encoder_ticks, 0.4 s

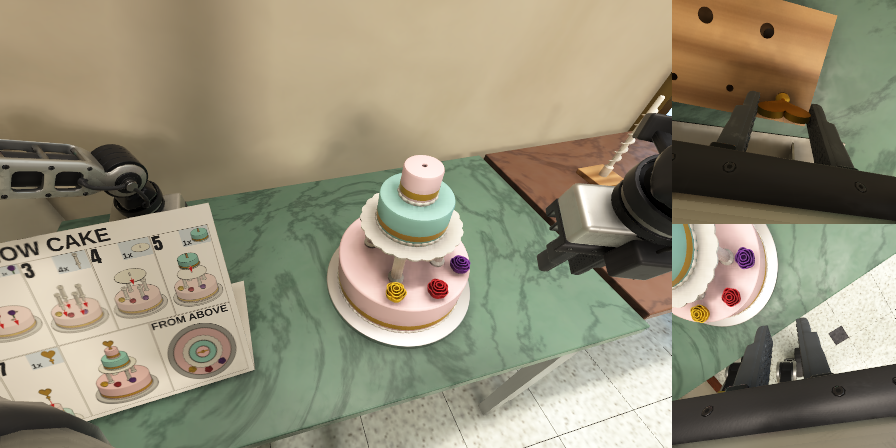R joints 90 51 -85 125 -102 87 64, 408 -158 280, 29 5 -96, 17 -98 0, 25. L joints 94 76 -125 95 -102 52 57, 405 465 90, 15 9 -98, 53 -85 0, 47. Torso joints 460. Base. Head 18 46. Camera 116 25 574, 66 21 -72, 31 -95 0
3075,2626,1084,3474,888,3037,2781,25,3113,2916,623,3132,884,2643,2699,47,460,0,0,2048,2253,2574

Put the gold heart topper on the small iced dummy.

3075,2627,1084,3475,887,3037,2781,25,3125,2927,630,3143,884,2663,2695,39,460,0,0,2048,2252,2573
